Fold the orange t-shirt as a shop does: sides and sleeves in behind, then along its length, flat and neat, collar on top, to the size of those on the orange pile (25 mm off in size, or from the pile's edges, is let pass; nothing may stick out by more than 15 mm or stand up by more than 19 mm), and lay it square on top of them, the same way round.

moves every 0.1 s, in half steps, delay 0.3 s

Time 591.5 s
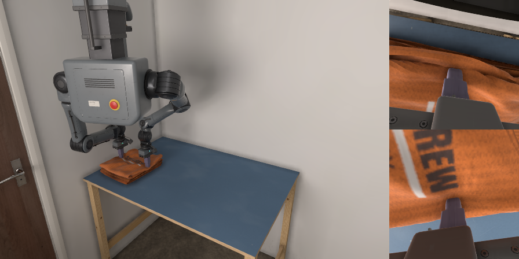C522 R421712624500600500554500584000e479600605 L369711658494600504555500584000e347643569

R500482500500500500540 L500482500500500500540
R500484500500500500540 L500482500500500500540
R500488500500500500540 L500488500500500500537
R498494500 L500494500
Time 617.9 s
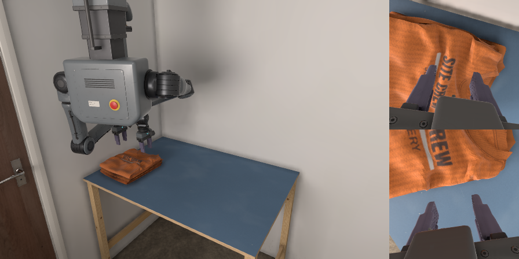C522 R422679624504600506555492583054e485579612 L376679654501600508549492587054e351644565

R504484496e502476504 L513484493500500498500
Re500488502
R500498500 L502498498
hold
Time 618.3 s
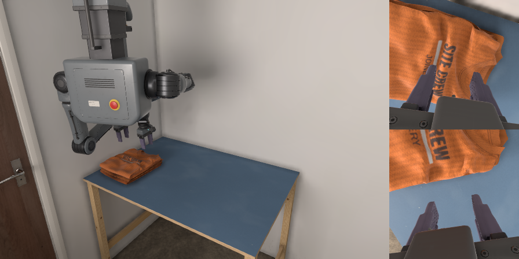C522 R424674623505600507555491583054e485572613 L379674652503600508548492587054e352644564

hold
hold
hold
R498500500
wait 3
R503504508500500502480 L503504508500500500480
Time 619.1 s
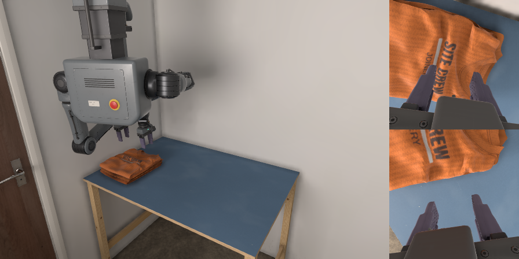C522 R424674623505600507555492583054e485572613 L380674652504600508548492587054e352644564

R508508519 L506508519498500502500
R513512530498500502500 L508510531496502504500
R516514536496500502500 L511514542496502504500
R519518542496500504500 L513520548496502504500
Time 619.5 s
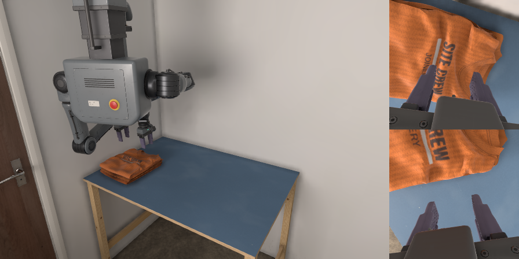C522 R424675625504600506555492583054e486572613 L380675654503600507548493588054e353643566

R521524547496500504500 L515522548495502506500
R519526544496500504500 L515524548495502506500
R515524542493498505500 L513524546495502506500
R516526538493500505500e496506500 L511526542493504505500
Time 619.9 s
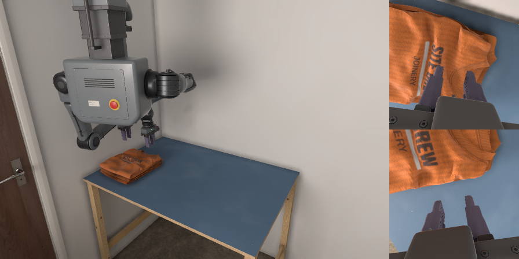C522 R429679634503600503555496583034e488574612 L383679664500600503549498587034e355642578

R516526536496500504500 L510526537493504505500
R514526534496500504500 L510526535495502506500
R513528530495500506500 L508528533495502506500
R511530527495500506500 L509530529495502506500
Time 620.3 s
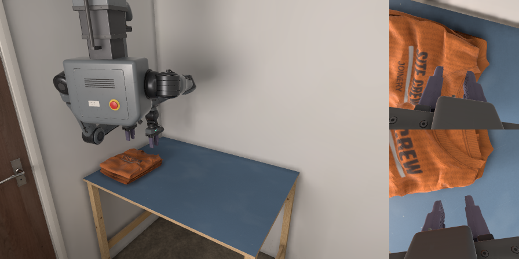C522 R432685643499600498555502584034e486576612 L386685673495600497551505586034e358638589

R509532523494500503500 L507530525496502504500
R508532519494500503500 L506530521494502503500
R506532517496500504500 L506530519493504505500
R506528515496500504500 L506528515495504506500
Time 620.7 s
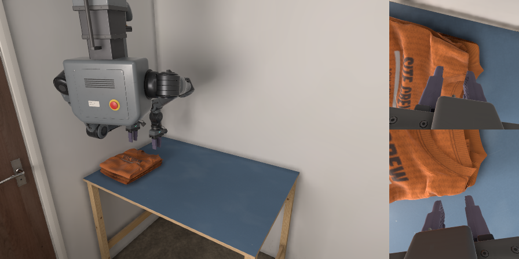C522 R435692649496600493554508584034e483581612 L388692680491599494552510585034e361634598

R505526509 L503526510496502504500
R501520506498500502500 L501520506498500502500
R502514504498500502500 L500514504500500502500
hold
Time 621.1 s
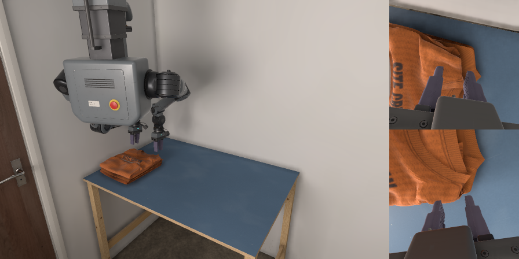C522 R436698652493599490554512583034e477586611 L389698683487599489554516583034e363629606

hold
L500500500
hold
R500500500
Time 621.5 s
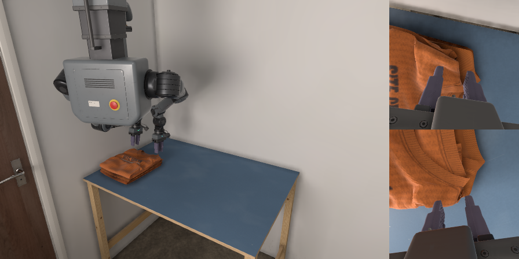C522 R436700652492599489554514583034e476587611 L389700684486598489554517583034e364628607

R498502498 L498502498
R495504493502500500500 L494504495
R493506487502500498500 L491506491
R492508485502500498500 L489508489
R489510487504500498500 L489512489
R491512487504500496500 L491514489
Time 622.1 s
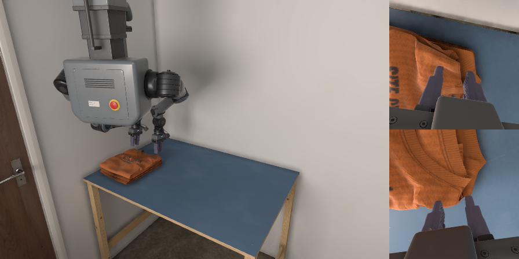C522 R435701651493599490554512583034e477588610 L388701683487598489554517583034e363629606

R493514487504500496500 L493514491502502498500
R493516489 L493516493
R495518491502500498500 L495518493
R496518496504500496500 L496518496
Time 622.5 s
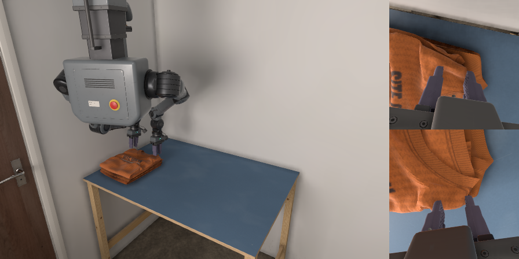C522 R433703648495600493554509584034e477589610 L385704680487599490554516583034e361631603

R496520496504500496500 L496520498
R498520496504500498500 L496522498502500498500
R500516498502500498500 L498518498
R500512500502500498500 L500512498
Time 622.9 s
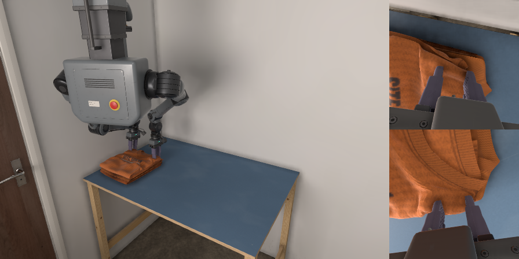C522 R432707647497600496555505584034e476592609 L384708679487599490554515582034e361632602

R498508500 L500506500
hold
hold
hold
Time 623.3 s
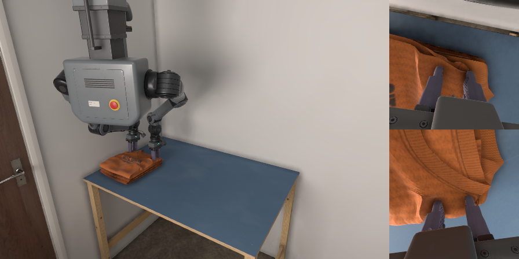C522 R432710646498600497555503584034e475594608 L384711679488599491554514583034e361632602

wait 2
R500502500 L500502500
L500504500
R500504500
hold
L500502498
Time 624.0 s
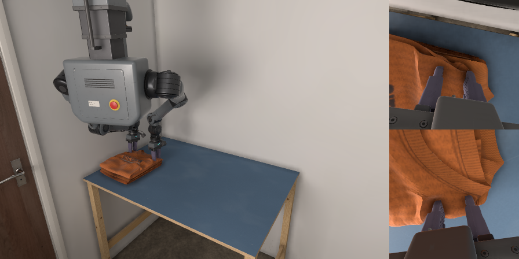C522 R432710646498600497555503584034e475594608 L384711679488599491554514583034e361632602

R500502498 L500504498
R500504498
hold
R500504500
hold
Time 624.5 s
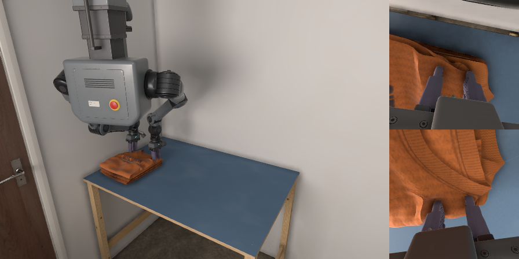C522 R432711646498600497555503584034e474594608 L384711679488599491554514583034e361632602

hold
R500502498
hold
hold
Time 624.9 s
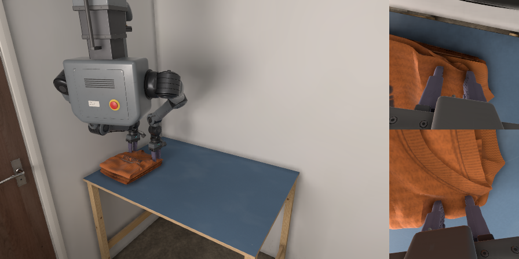C522 R432712646498600497555503584034e474595608 L384711679488599491554514583034e361632602

hold
R500504500
hold
hold
R500504498
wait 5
L500504498
hold
hold
hold
hold
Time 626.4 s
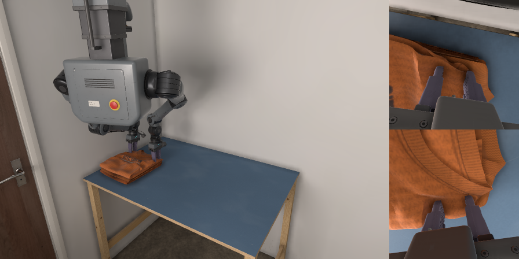C522 R432712646498600497555504584034e474595608 L384711679488599491554514583034e361632602

hold
R500504498500500500494 L498504498500500500495
hold
L500502498
hold
R500506500 L500504498
L498504498
R500504498500500500496 L498504498500500500496
hold
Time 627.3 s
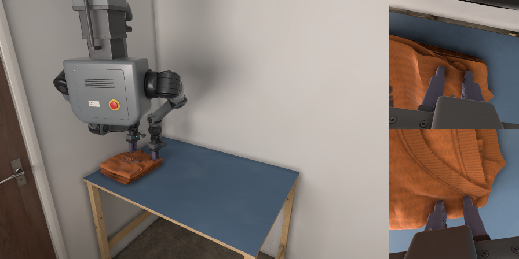C522 R432712647498600497554504584029e474595608 L384711679488599491554514583029e361632602

hold
L498504496
R500504498500502500495 L498504496498500502495
hold
hold
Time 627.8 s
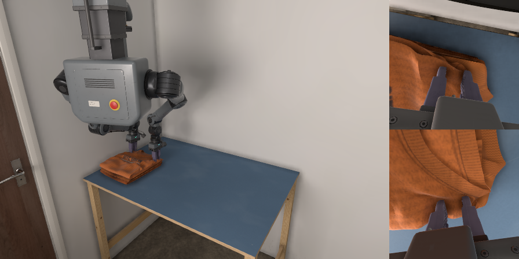C522 R432712647498600497554504584025e474595608 L384711679488599491555514583026e361632602

R500506498 L498506496500500500500
R500506498500500498495 L498506496500500500495
R500504498 L498504496
R500504498500500500495 L496504496498500500495
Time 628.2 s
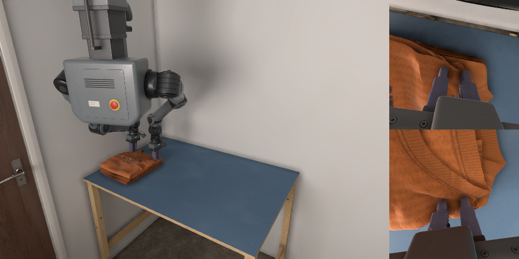C522 R432712647497600497555504583021e474595608 L384711679488599491554514583021e361631602

hold
R500506498500500500496 L498506496500500500496
hold
R500504498500500500496 L499504494500500502497
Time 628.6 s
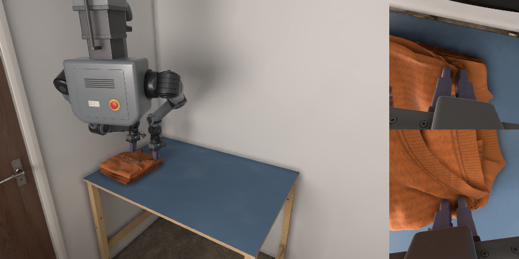C522 R432712647498600497555504584013e473595608 L384711679488599491555514583013e361631602

hold
R500506496 L498506496
hold
L498506496
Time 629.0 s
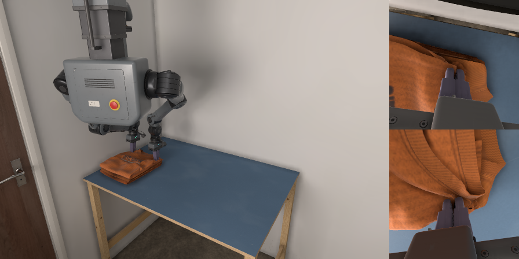C522 R432712647498600497555504584006e473595608 L384711679488599491554514583003e361632602

R500506496500500498490
hold
R500506496500500500500
hold
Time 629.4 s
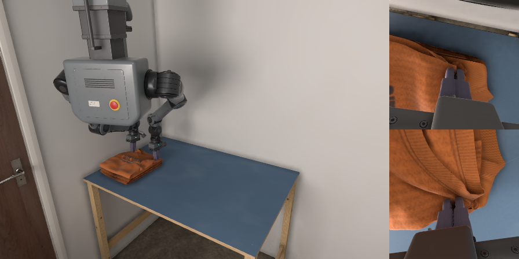C522 R432712647498600497555504584005e473595608 L384711679488599491554514583003e361631602

hold
hold
hold
hold
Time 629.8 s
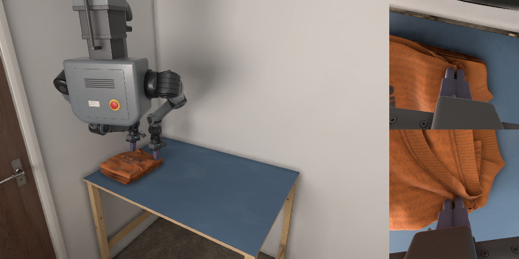C522 R432712647498600497555504584005e473595608 L384711679488599491554514583003e361631602

hold
R500504496
hold
hold
R500506496
hold
hold
hold
hold
R500504496
hold
hold
hold
hold
hold
R500506496
hold
R500504496
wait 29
R500500496 L498500496
R500494496 L498494496498500500500
R500486498498500502500 L498488496
R500480500496500502500 L498480498
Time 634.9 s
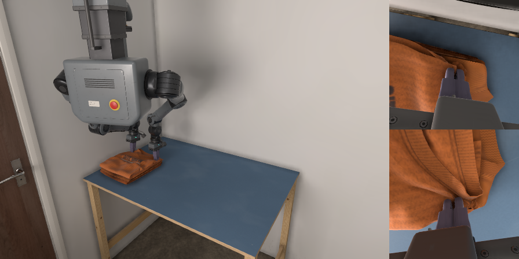C522 R432712647498600497555504584005e474595608 L384711679488599491554514583003e361632602

R502478500496500502500 L498478500498500502500
R502478502 L500478502
R502478504498500502500 L502478504
R500480504496500504500 L502482504
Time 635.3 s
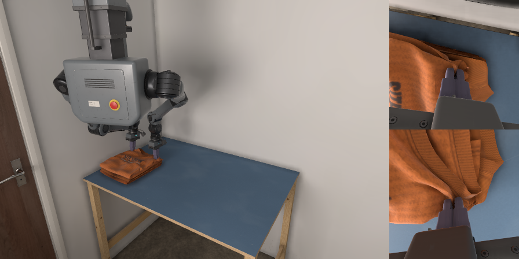C522 R432708646497600495555506584004e476592609 L384707679488599490554515582003e361632601

R502486504 L500486504
R505488507496500502500 L502486504498500502500
R505488509496500502500 L502488504
R503490510496500502500 L503490508
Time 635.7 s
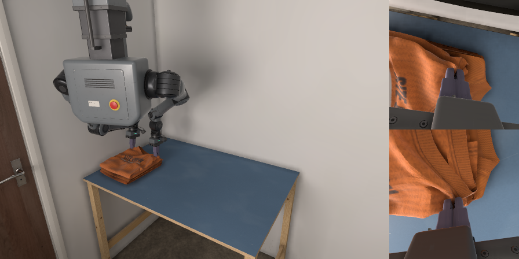C522 R433703647495600493555509583004e477590609 L384703680487599490554516582003e361632602

R503492510 L503492508
R505494511498500502500 L503494506
R503498506 L502498504
R502500504498500502500 L502500504498500500500
